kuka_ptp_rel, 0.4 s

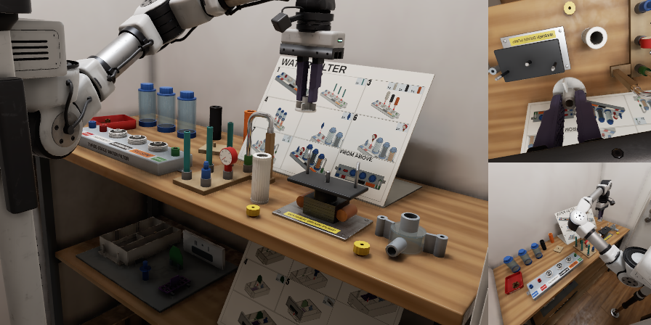R joints -16 118 74 91 60 103 -85, 626 -284 224, 0 0 -100, -5 100 0, 14. Torso joints 549. Base. Camera -127 -758 365, 73 61 -31, 65 -76 5

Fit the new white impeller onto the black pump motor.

PTP_REL {A1 9.48, A2 -1.22, A3 5.25, A4 -1.67, A5 1.91, A6 -3.59, A7 -2.87}
GRIP(6.8)
